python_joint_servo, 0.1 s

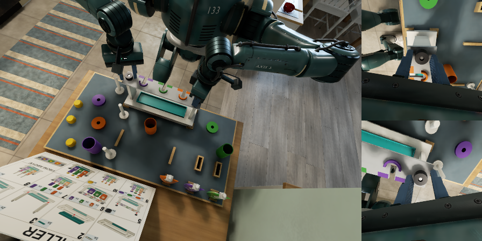R joints 125 43 -109 117 -65 84 38, 377 -154 926, 0 -1 -100, 51 -86 0, 34. L joints 117 35 -100 114 112 -87 -27, 379 106 925, 0 0 -100, 98 -22 0, 34. Torso joints 251. Base. Camera 702 63 1416, -41 2 -91, -28 95 14
right.servo_j([2.179, 0.743, -1.911, 2.044, -1.139, 1.466, 0.660])
right.gripper.move(0.034)
left.servo_j([2.035, 0.616, -1.744, 1.985, 1.955, -1.520, -0.463])
left.gripper.move(0.034)
torso.move(0.251)
base.move(0.000, 0.000, 0.000)

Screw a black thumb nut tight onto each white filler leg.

right.servo_j([2.134, 0.755, -1.862, 2.041, -1.157, 1.496, 0.232])
left.servo_j([2.071, 0.609, -1.788, 1.983, 1.976, -1.490, -0.005])
